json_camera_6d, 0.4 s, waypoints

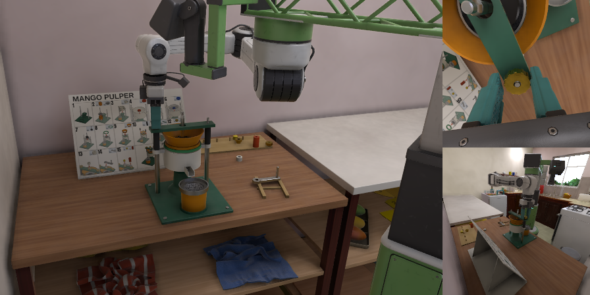R -202 -78 1286, -4 92 39, 15 39 -91, 36. Base. Camera 703, 4 -92 -40
{"arm": {"position": [-0.202, -0.078, 1.286], "rotation": [0.988, -0.020, 0.153, 0.149, 0.394, -0.907], "gripper": 0.036}, "base": [0.000, 0.000, 0.000]}

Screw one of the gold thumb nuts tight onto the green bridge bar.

{"arm": {"position": [-0.202, -0.078, 1.286], "rotation": [0.988, -0.021, 0.154, 0.149, 0.394, -0.907], "gripper": 0.000}, "base": [0.000, 0.000, 0.000]}
